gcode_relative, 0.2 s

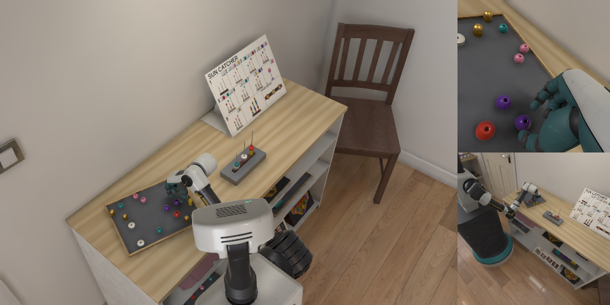R 573 -240 843, -4 14 -99, 97 24 0, 18, tips 15 23 124, 15 70 125, 7 43 74, -10 40 66, -21 39 59. Base. Camera -230 302 2063, 49 -50 -72, -71 -70 0

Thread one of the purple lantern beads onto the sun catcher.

G91 G1 X-0.2 Y0.4 Z-13.9 A0.0 B0.0 C0.0 S15.1
M100 (thumb) 0.5 3.6 0.6
M100 (index) 0.2 -3.0 0.2
